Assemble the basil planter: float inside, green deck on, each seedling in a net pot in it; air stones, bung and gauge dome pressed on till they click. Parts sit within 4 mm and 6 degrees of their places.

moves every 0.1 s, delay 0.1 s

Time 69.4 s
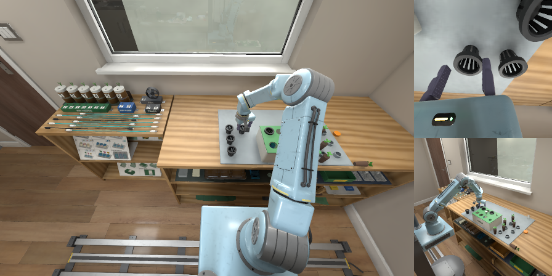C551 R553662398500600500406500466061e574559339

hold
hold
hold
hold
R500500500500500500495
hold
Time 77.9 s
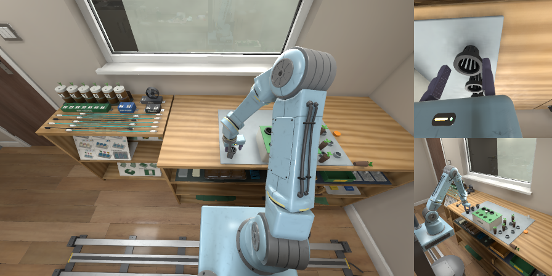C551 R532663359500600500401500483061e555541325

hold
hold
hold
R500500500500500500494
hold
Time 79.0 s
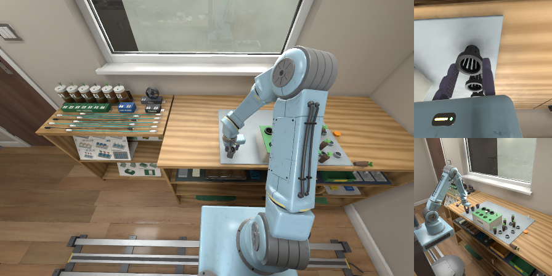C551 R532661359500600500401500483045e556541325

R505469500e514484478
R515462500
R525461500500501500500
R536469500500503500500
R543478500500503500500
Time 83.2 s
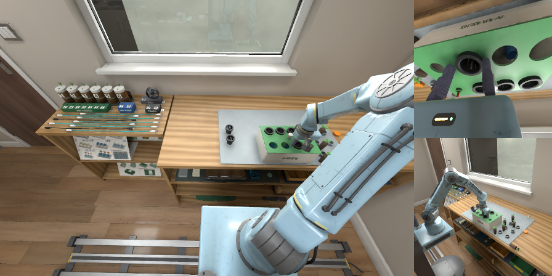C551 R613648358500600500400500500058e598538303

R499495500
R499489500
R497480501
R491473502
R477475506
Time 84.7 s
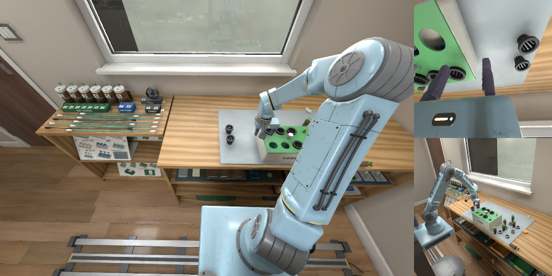C551 R565641369500600500400500500064e575534311

R452509512e481510520
R453509512
R455511511
R462516509
R474521506
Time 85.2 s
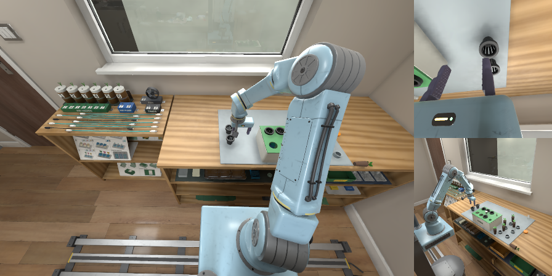C551 R539646376500600500400500500064e562539322

R485522504
R493519502
R498512501
R499507500
hold
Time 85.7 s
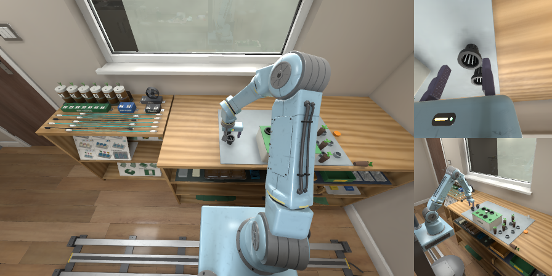C551 R531656378500600501400500500064e557545329

R500501499
hold
hold
hold
R501502503499500500500
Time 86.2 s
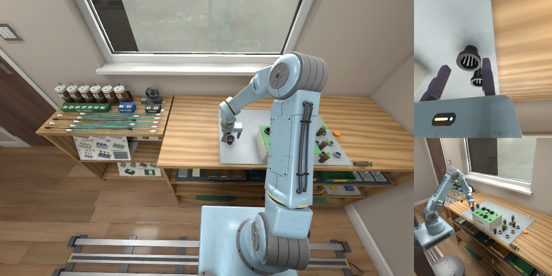C551 R531657377500600501400500500064e557545330

R502506506
R503510506
R503511504
R502509502
R501506501
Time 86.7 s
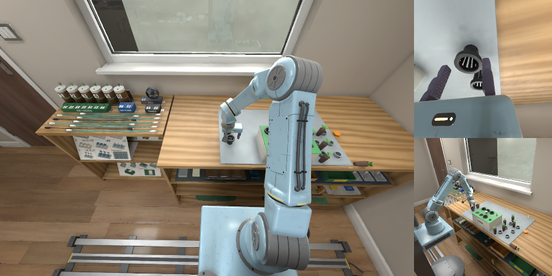C551 R532661380500600500400500500064e557548333

R500503500
hold
hold
R500500500500500500479
hold
hold
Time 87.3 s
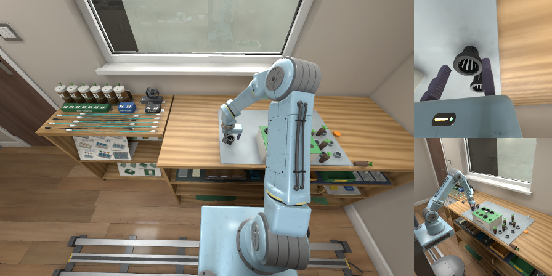C551 R532663380500600500400500500056e557549334

hold
hold
R500500500
R500500500500500500493
R500500500500500500504
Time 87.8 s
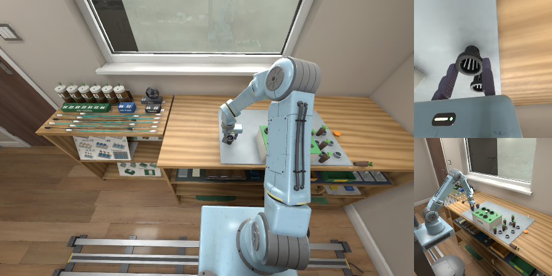C551 R532662380500600500400500500047e557549334

hold
hold
hold
hold
R500494500
R501487500
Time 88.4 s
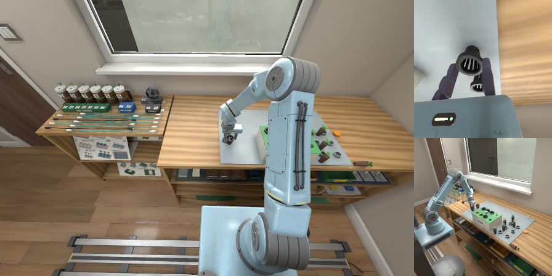C551 R532662380500600500400500500046e557549334

R503476499
R506466497
R516460493
R527461489
R537469484
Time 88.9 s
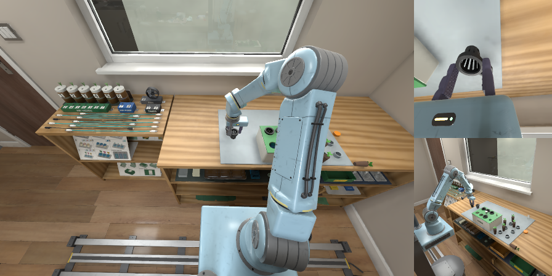C551 R537646378500600500400500500046e560541325

R543477481e525482469
R547484480e525485471
R549487479
R548488479
R547488480500500500500
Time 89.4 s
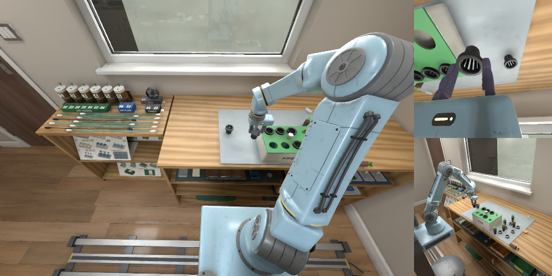C551 R562635367500600500400500500046e572531308

R544489481
R538492483
R527500488
R518508493
R509509497
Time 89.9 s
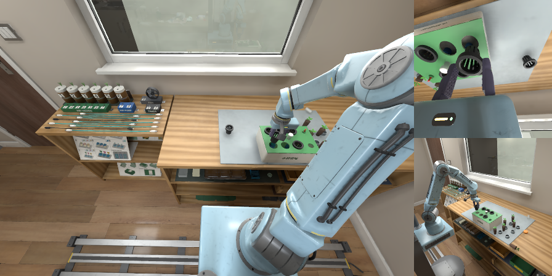C551 R582632358500600500400500500046e578527297

R503507499
hold
hold
R500500500
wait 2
R499506500
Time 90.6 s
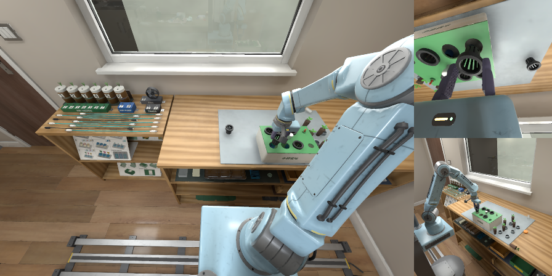C551 R583634358500600500400500500046e580528298

R499512500
R500519500
R500524500
R500523500
R500517500
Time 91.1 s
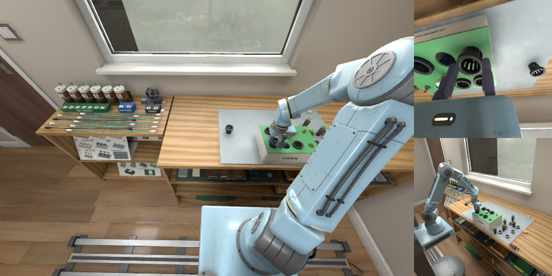C551 R583645358500600499400500500046e583532305

R500510500
R500507500
hold
hold
hold
R500500500500500500512
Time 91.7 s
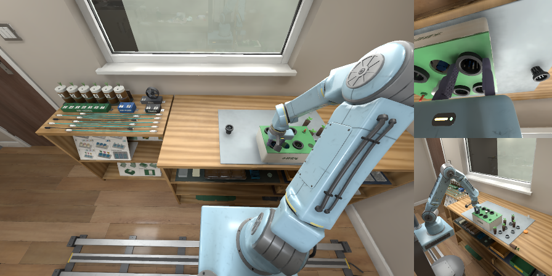C551 R583648358500600500400500500046e583534307

hold
hold
R499500500
hold
R498500500
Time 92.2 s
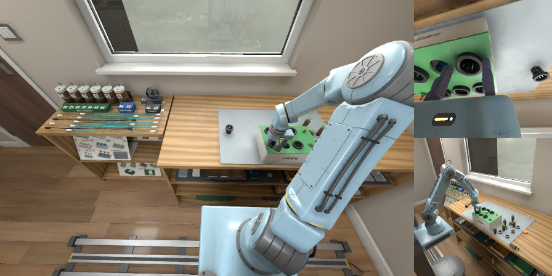C551 R583648358500600500400500500058e583533307

R498498500
R499493500
R496487503
R490483508
R480486516500500500506
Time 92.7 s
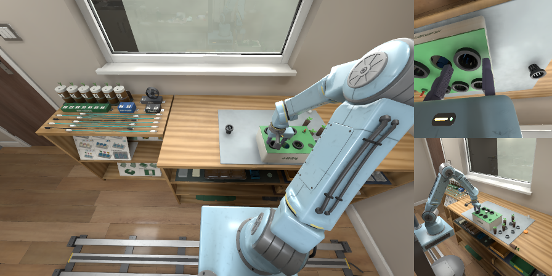C551 R581644359500600500400500500058e582532305

R469496525
R463504530e490511524
R461506531
R461505531
R460506531
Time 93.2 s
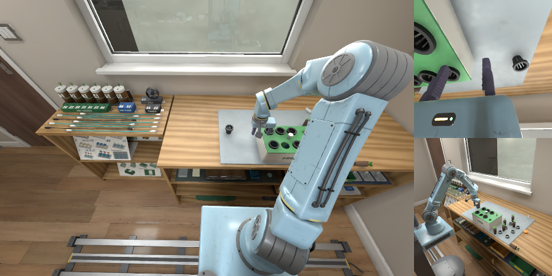C551 R563643373500600500400500501064e575535314

R460506531
R461505530
R462506530
R462507530
R466511527
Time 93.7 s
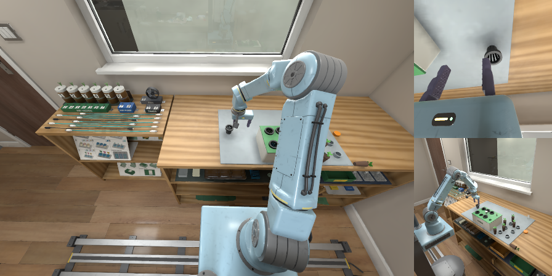C551 R541646390500600500400500500064e564544328

R474517520
R483521513
R492520507
R497515503
R499509501
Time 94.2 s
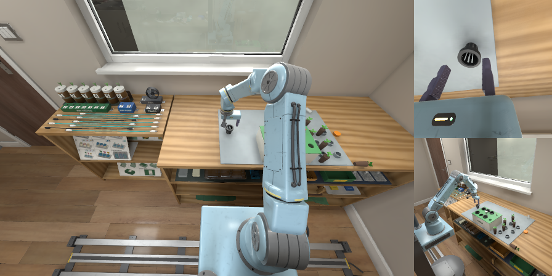C551 R531655398500600500400500501064e556555338

R500504500
R500502500
R500501500
hold
hold
hold
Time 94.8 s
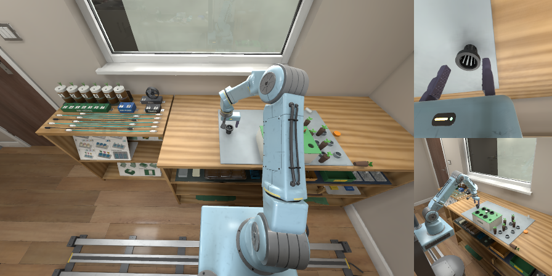C551 R531657398500600500400500501064e556556339

R501503503
R502506505
R503510505
R503511503
R503509501
R502505500
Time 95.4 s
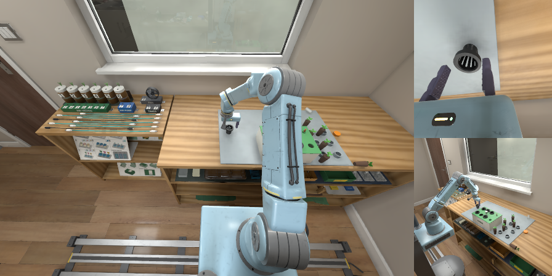C551 R532661400500600500400500500064e556559342

R501502500
hold
R500500500500499500478
hold
hold
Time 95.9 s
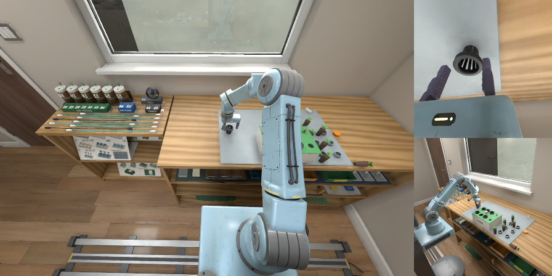C551 R532662400500600500400500500063e557560342

hold
hold
hold
hold
R500500500500500500493
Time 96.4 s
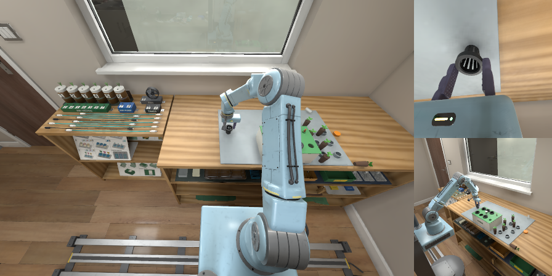C551 R532662400500600500400500500047e557560342

R500500500500500500504
hold
hold
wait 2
R500494500
R500487500
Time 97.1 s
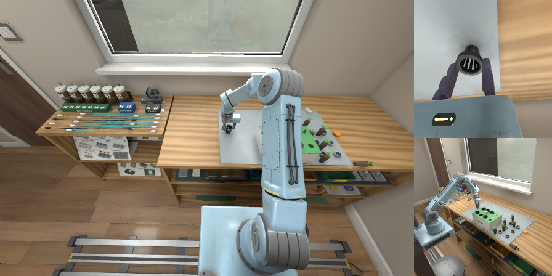C551 R532662400500600500400500500046e557560342

R502475499500501500500e506487490
R506466497500503500500
R517460491500506500500
R526460485500510501500
R536469480500513501500
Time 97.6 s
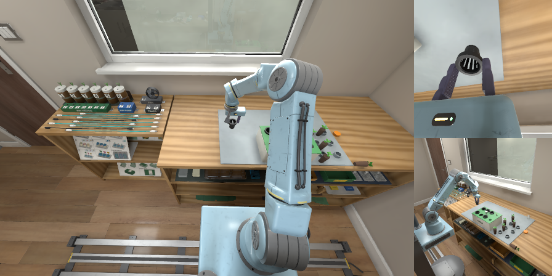C551 R538646397500600500400500507046e560551335

R542478477499515500500
R546484475499517500500
R547487474499517500500
R547488474500517500500
R546488475500517499500
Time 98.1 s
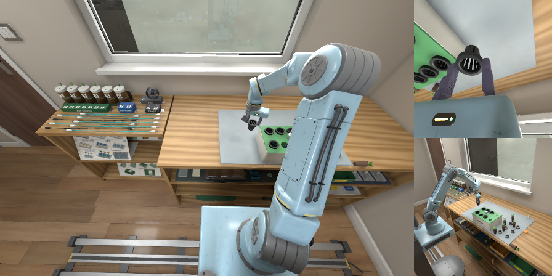C551 R561635384499600500407499536046e569538319

R547487474499517499500
R546488474499517500500
R547488475500517500500
R546489475500517500500e513492478
R541496477500515500500
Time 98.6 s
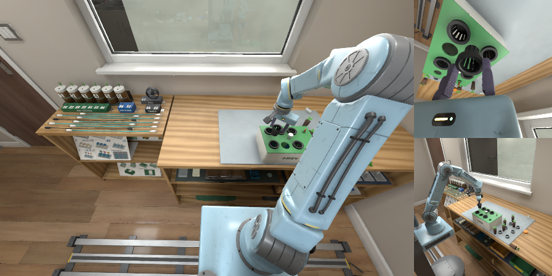C551 R587628370500600500423500564046e575530306

R535505481500513500500
R522513488499509500500
R511518494499504500500
R503514498
R501508500
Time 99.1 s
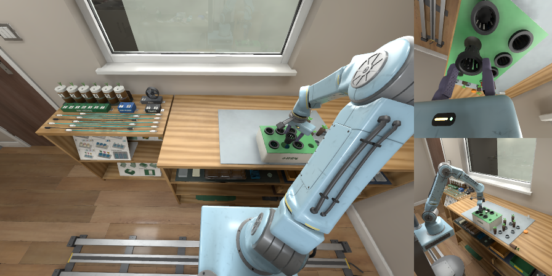C551 R600633363499600500435500576046e581530302

R500504500
hold
hold
hold
hold
R500505499
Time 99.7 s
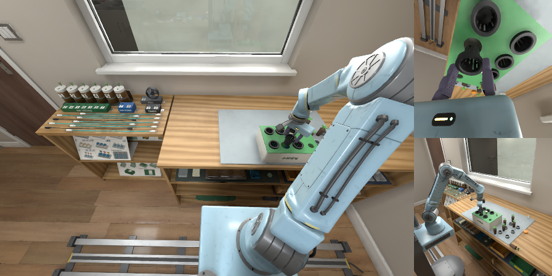C551 R600634363500600500435500576046e582531303

R499511499
R499519499
R499524500
R500523500
R500517500
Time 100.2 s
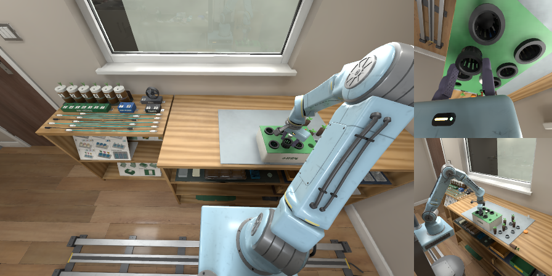C551 R600643362499600500435500576046e583534307

R500511500
R500507500
hold
hold
hold
R500501501500500500512
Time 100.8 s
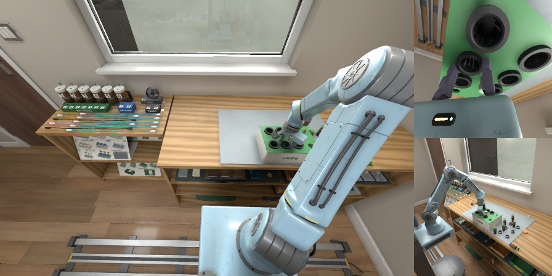C551 R600648362500600500435500576046e585536310

R500500501
R499500502
R499499502
R499495501
R500488500
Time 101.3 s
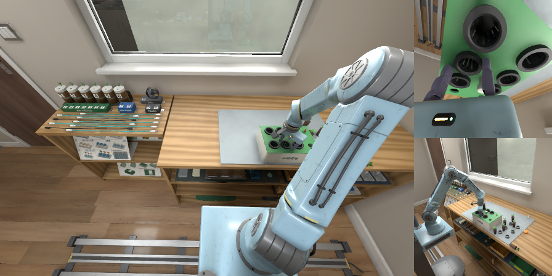C551 R600647363499600500435500576058e585536311

R504478499500497500500
R510471498500494500500
R518476496499489500500
R525485495498484499488
R530496494498482499500
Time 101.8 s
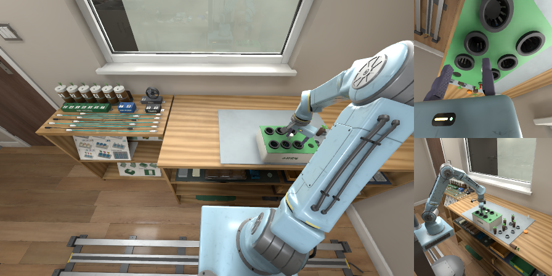C551 R606636362500600499426501567058e584532304

R529503493499482500500
R529506494499482500500e521508497
R529506494498482499500e521508497
R530506494498482499500
R530506494499482499500
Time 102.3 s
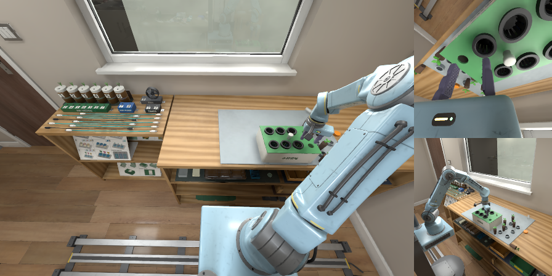C551 R624638358503600495406504535046e596537302

R529507493499482499500
R529507493498482499500
R530506494498482499500
R530506494499482499500
R529506493499482499500
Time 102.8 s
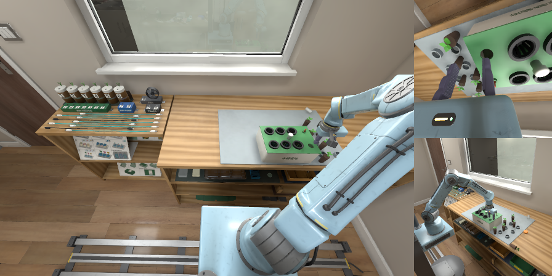C551 R638641355506600493400506504046e604541301

R529506494499483499500
R529507494498482499500
R530507494498482500500
R530506494499482500500
R530506494499482499500
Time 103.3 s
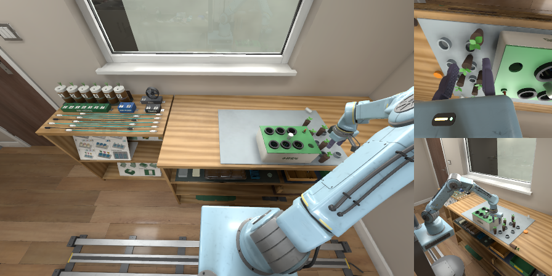C551 R654644352509599493405506470046e613547299

R529506494499482499500
R529507494499482499500
R530506493499482499500
R530506494498482499500
R529506494498482499500
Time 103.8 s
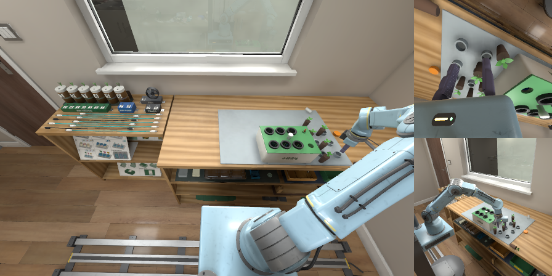C551 R671648348512599493421506439046e622554297

R529506495499482499500
R530506494499482499500
R530507494499482499500
R529507494499482499500
R529506494499482499500
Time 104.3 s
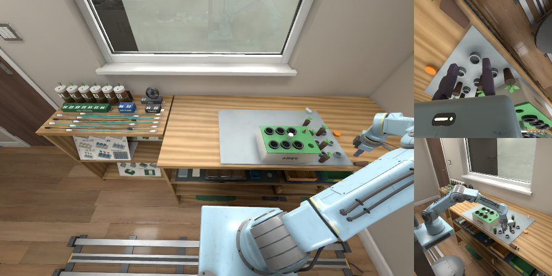C551 R687651345516599495447504416046e630562294

R530506494499482499500
R530506494498482499500
R529507495498482499500
R528507495499482499500
R526507494499484499500
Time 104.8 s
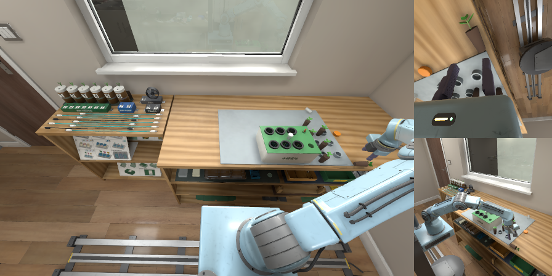C551 R703655342518598498479502402046e638573292

R523508495499486499500
R517511497499490499500
R511513498500493499500
R505511499
R502507500500499500500e503507498
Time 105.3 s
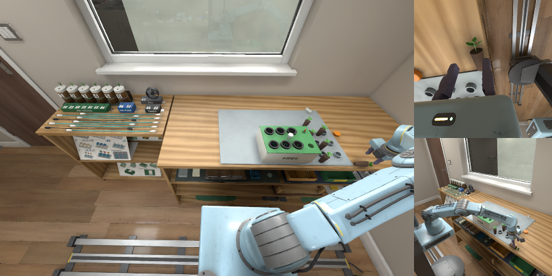C551 R713660340520598500499500400046e643584291

R500503501e502505498
hold
hold
R500500500
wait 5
R500504499500501500500
